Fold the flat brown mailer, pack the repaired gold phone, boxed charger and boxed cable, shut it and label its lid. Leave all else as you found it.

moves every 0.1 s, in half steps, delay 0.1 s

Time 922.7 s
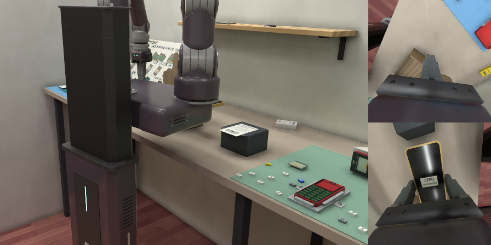C517 R514579580516598489422506438074e507469543 L453575643500600500535500594000e445463600

R407518587
R413522591502498504500
R423526591
R433528586502498502500
R450522566
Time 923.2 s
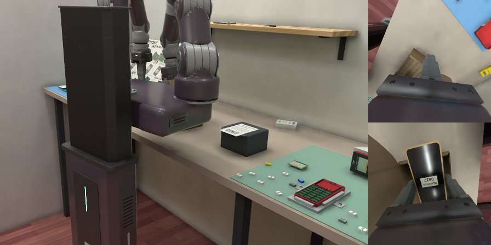C517 R493586604516598489423505437074e496483561 L453575643500600500535500594000e445463600

R469512541
R485502519
hold
hold
hold
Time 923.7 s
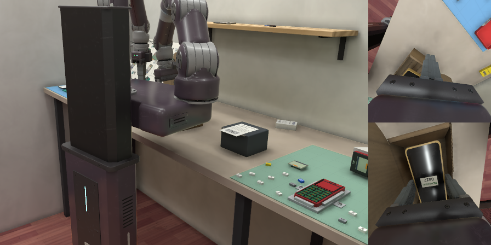C517 R489588610515598490423505437074e493487564 L453575643500600500535500594000e445463599

hold
hold
R502498496
hold
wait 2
R502510500
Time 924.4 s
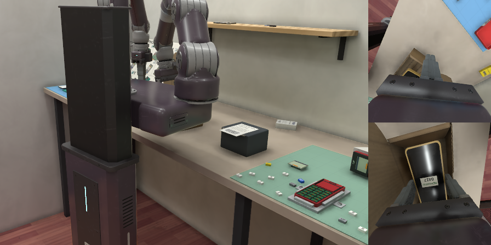C517 R489588610515598490423505437074e493487564 L453575643500600500535500594000e445463600

R504526502
R506550502
R504568502
R502572500
R500564498
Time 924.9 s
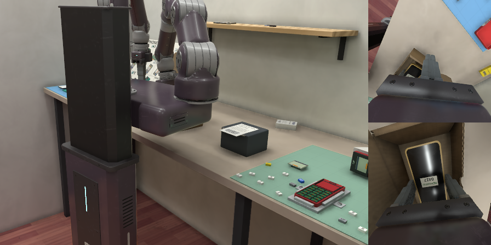C517 R490603611515598490423505437074e493497570 L453575643500600500535500594000e445463600

R500544496
R500524498
R500508498
R500502496500500500511
hold
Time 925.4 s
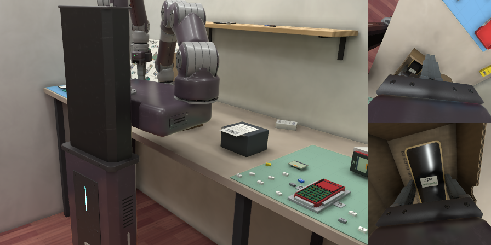C517 R490610611515598490423505437083e492502572 L453575643500600500535500594000e445463600

R500500496
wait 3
R500496496
R500480496
R500460498
R500438498
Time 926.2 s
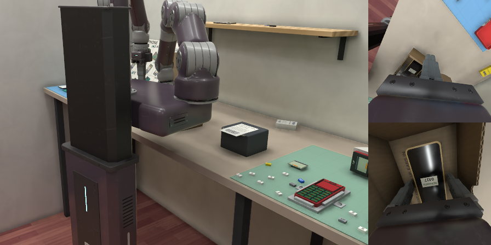C517 R490607611515598490423505437086e492499571 L453575643500600500535500594000e445463600

R500424498
R500416498
R506416492500502500497
R529442463504518498500
R556472432508538494497
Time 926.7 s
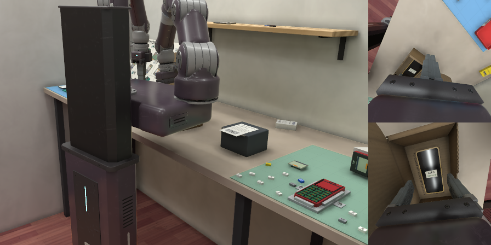C517 R491587610515598491421506438083e496484562 L453575643500600500535500594000e445463600

R575486413510550492500
R585490407512556492497
R593492411514562492500
R597496419516568491500
R602500428516570489500
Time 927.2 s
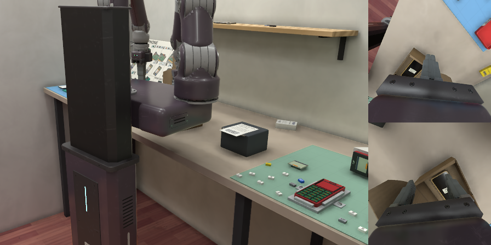C517 R512584587517598494402516486077e507472547 L453575642500600500535500594000e445463600

R606504440516570489500
R608510454516570489500
R609512468516570487500
R609516482516572487500
R608518494516572489500
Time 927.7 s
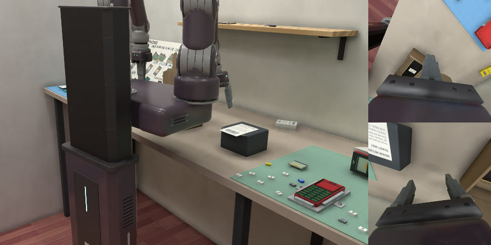C517 R541587575523597496417522551077e520473542 L453575642500600500535500594000e445463600

R608522506516572489500
R609524520518570487500
R607526532518570487500
R606526542518570487500
R604528554518570487500
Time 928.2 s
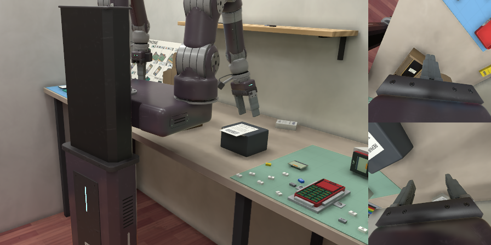C517 R569594580528596493469516594077e534485549 L453575643500600500535500594000e445463600

R602528562518570487500
R594528567518564489500
R584526567516556489500
R562520550512542492500
R539512531508528494500
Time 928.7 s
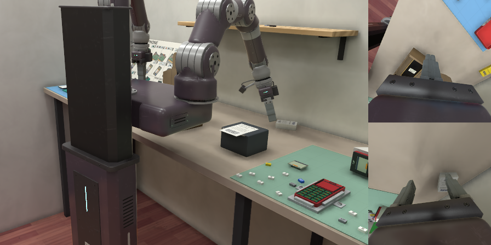C517 R594601597531594488527504596077e547504561 L454575643500600500535500594000e445463599

R519504515506512496500
hold
hold
hold
R514500506500500500497
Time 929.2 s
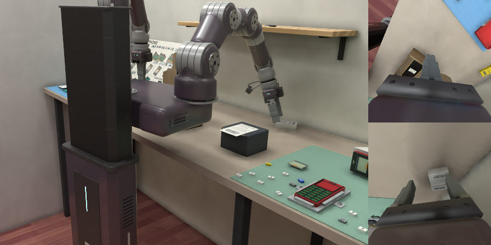C517 R598602600532594488535500594077e548506562 L453575642500600500535500594000e445463599

R528502513500500500496
R539508515
R541514515500500500497
R530520507
R516524499502500498497
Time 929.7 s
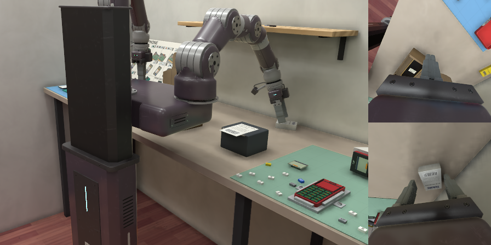C517 R606605604531594487535501593070e553515564 L454575643500600500535500594000e445463599

R508524496
R506520494500500500497
R504512496500500500500
R502504498502500500497
hold
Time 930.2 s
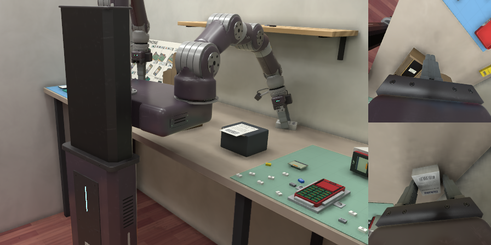C517 R608611603532594488536500593061e554519564 L454575643500600500535500594000e445463599

R500498498500500498497
hold
R498498498500500500497
hold
R500498498500500500497
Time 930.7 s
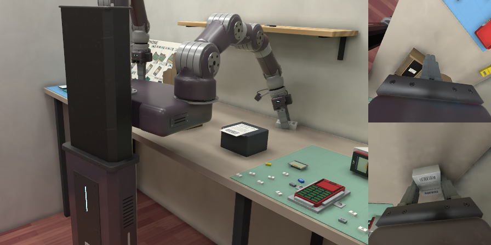C517 R608611603532594488536500593055e554519564 L453575643500600500535500594000e445463600

hold
hold
hold
R498484496
R492468490500498500500
R473454467500492500500
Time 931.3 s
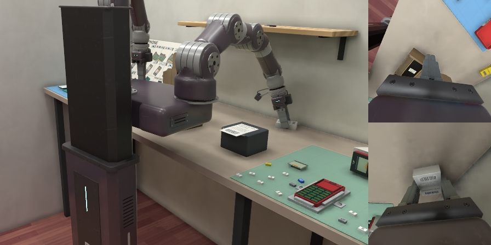C517 R608609603532594488536500593052e553516564 L454575643500600500535500594000e445463599

R450446444500488500500
R436438430500484500500
R427436428500482500500
R422434437498484502500
R416432447498484502500
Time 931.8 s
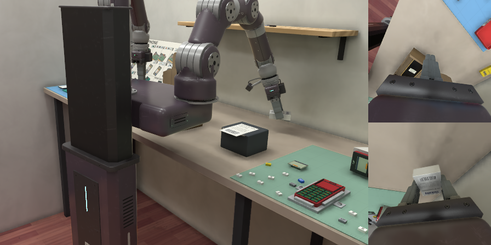C517 R593593587534594493522499598052e541490550 L453575642500600500535500594000e445463600

R410430457498482502500
R407428463498482502500
R405428471498482502500
R403430481498482502500
R400432489498482502500e444442454 Le500500498
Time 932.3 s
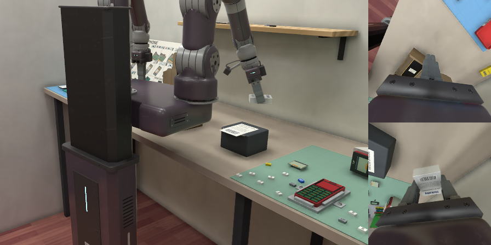C517 R568575578535594499505499600052e523471533 L453575642500600500535500594000e445463600

R398434496498482502500
R396438504498482502500
R392442510498482502500
R390444516500480502500
R389450522500478502500
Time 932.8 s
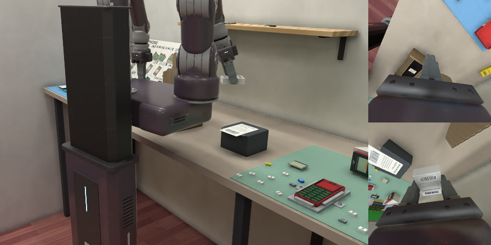C517 R540558579535593505487500599052e511462521 L453575642500600500535500594000e445463600

R387460530498478504500
R387470536498476504500
R389488544500474502500
R394510548500472502500
R406538551500472502500
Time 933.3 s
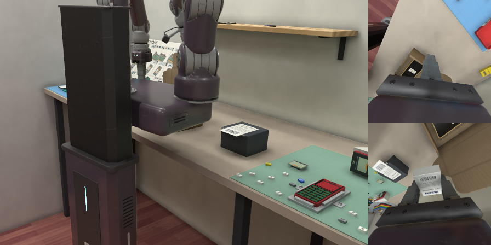C517 R511551589533594512465500594052e504462526 L453575642500600500535500594000e445463600

R422566551500470502500
R445592544500472502500
R467606533502476502500
R485608525502478502500
R497600516502482502500
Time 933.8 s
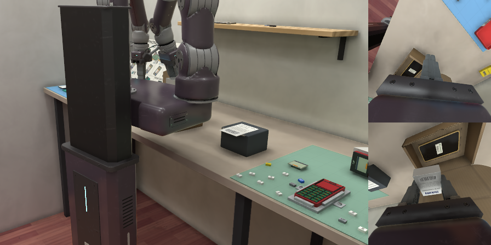C517 R495573601529594519444501583052e495474543 L453575643500600500535500594000e445463599

R500574510502488502500
R500546506502492502500
R500520502
hold
hold
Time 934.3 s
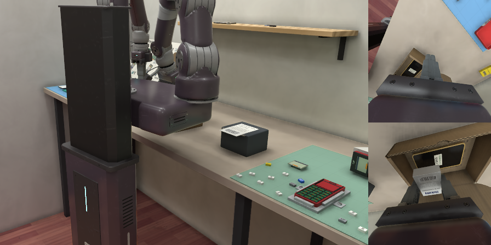C517 R495587603527594521437500578052e494480549 L453575643500600500535500594000e445463599

R502510498
R504526502
R504546502
R504562502
R504566500
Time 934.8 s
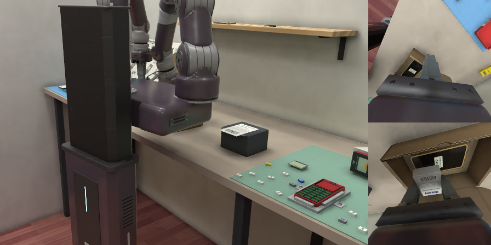C517 R496595604527594521437500578052e493487553 L453575643500600500535500594000e445463600

R502558498
R500538496
R500520496
R500508498
R502502498500500500511
